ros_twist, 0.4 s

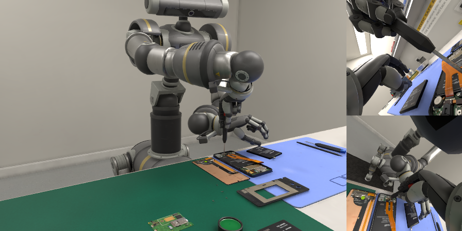R 674 -137 99, -7 6 -100, -92 38 9, 1, tips 13 33 104, 22 48 106, 5 46 105, -8 36 47, -19 35 43. L 705 -28 49, 63 53 -56, -52 -25 -82, 19, tips 13 -24 104, 20 -55 105, 6 -55 105, -8 -34 56, -18 -32 50. Camera 1250 -619 298, -86 46 -23, 48 88 0

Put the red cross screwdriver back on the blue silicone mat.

right_twist: {linear: {x: 0.001, y: -0.002, z: -0.002}, angular: {x: 0.08, y: 0.01, z: 0.00}}
right_gripper: {position: 0.000}
right_thumb: {thumb_x: 0.000, thumb_y: 0.000, thumb_z: 0.000}
right_index: {index_x: 0.000, index_y: 0.000, index_z: 0.000}
right_middle: {middle_x: 0.000, middle_y: 0.000, middle_z: 0.000}
right_ring: {ring_x: 0.000, ring_y: 0.000, ring_z: 0.000}
right_little: {little_x: 0.000, little_y: 0.000, little_z: 0.000}
left_twist: {linear: {x: 0.000, y: 0.000, z: 0.000}, angular: {x: 0.00, y: 0.00, z: 0.00}}
left_gripper: {position: 0.019}
left_thumb: {thumb_x: 0.000, thumb_y: 0.000, thumb_z: 0.000}
left_index: {index_x: 0.000, index_y: 0.000, index_z: 0.000}
left_middle: {middle_x: 0.000, middle_y: 0.000, middle_z: 0.000}
left_ring: {ring_x: 0.000, ring_y: 0.000, ring_z: 0.000}
left_little: {little_x: 0.000, little_y: 0.000, little_z: 0.000}
